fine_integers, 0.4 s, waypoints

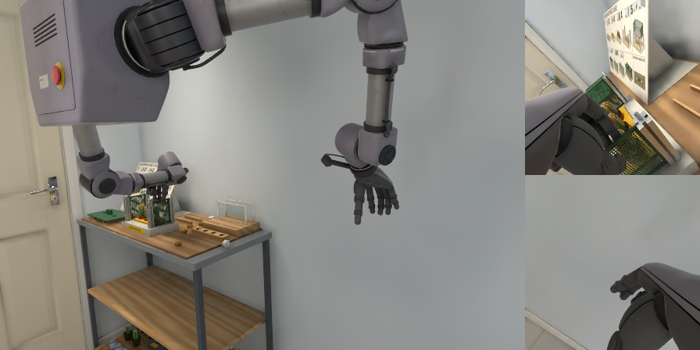R 487 -386 218, 0 0 -100, 100 0 0, 96, tips 15 -12 123, 26 105 124, 5 106 125, -16 106 122, -40 102 103. L 457 539 149, 1 14 -99, -8 -99 -14, 15, tips 14 -32 124, 22 -62 125, 5 -62 125, -11 -40 62, -27 -38 56. Base. Camera -321 -731 453, 75 65 -14, 65 -76 -4
48698,-38635,21844,-22215,-22214,0,9600,1501,-1205,12306,2592,10542,12444,500,10633,12532,-1610,10618,12174,-3972,10202,10319,45666,53874,14905,-29986,1240,-93,1490,1448,-3179,12412,2176,-6175,12539,500,-6162,12471,-1137,-3989,6215,-2730,-3850,5581,0,0,0

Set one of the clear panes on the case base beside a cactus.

48698,-38634,21846,-22215,-22214,0,9600,1499,-1201,12307,2591,10539,12445,500,10631,12533,-1610,10615,12175,-3972,10200,10320,47440,51984,18595,-29830,3297,-247,1374,1456,-3230,12436,2177,-6085,12544,500,-6111,12534,-1134,-3973,6594,-2738,-3770,5867,-8,18,1
